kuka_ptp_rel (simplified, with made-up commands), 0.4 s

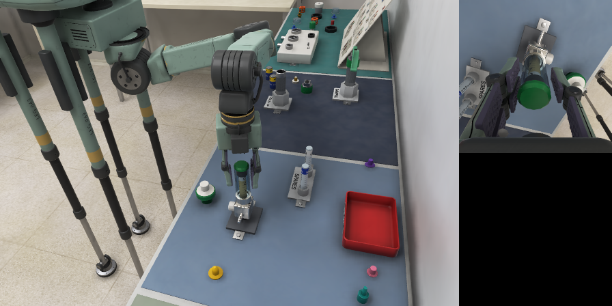R joints -23 101 75 98 76 103 164, 669 -228 138, 0 0 -100, -89 -47 0, 40. Torso joints 618. Camera 923 -732 654, -38 68 -62, 90 43 -7

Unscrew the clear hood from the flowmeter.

PTP_REL {A1 0.02, A2 0.06, A3 0.03, A4 -0.10, A5 -0.02, A6 -0.02, A7 -0.13}
GRIP(20.3)
